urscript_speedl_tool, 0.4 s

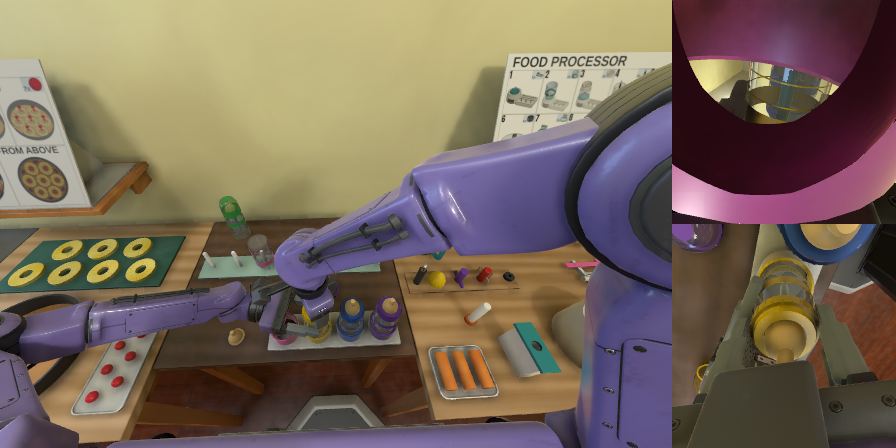R -47 498 198, 0 100 0, 49 0 -87, 55. L -45 544 197, 98 14 -13, 14 0 99, 57. Base. Camera 641, 0 74 68, 100 0 0

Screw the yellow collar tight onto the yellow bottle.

speedl(in_tool([0.001, 0.002, 0.002, 0.00, 0.00, 0.01]), a=5) # right
rq_move(70) # right
speedl(in_tool([0.001, -0.001, 0.000, 0.00, 0.00, 0.00]), a=5) # left
rq_move(39) # left
set_base([0.000, 0.000, 0.000])
